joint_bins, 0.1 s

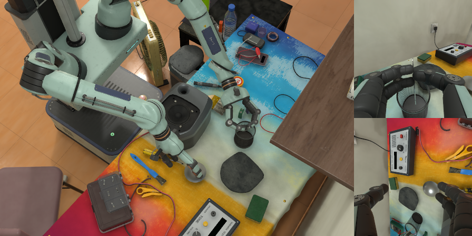R joints 14 33 26 91 -72 50 -150, 753 -258 898, 48 -4 -88, -87 7 -48, 120, tips 0 -72 176, 15 71 178, -15 70 179. L joints -15 57 -19 94 -28 -50 121, 851 35 819, 80 -52 -31, -55 -84 0, 0, tips 0 11 159, 15 -7 160, -15 -7 160. Torso joints 366. Camera 1104 -688 2341, -30 35 -89, 82 58 -4

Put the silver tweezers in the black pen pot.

133 124 130 130 133 128 121 201 128 128 128 128 128 128 128 128 128 129 129 128 128 129 127 127 0 128 128 128 128 128 128 128 128 128 128
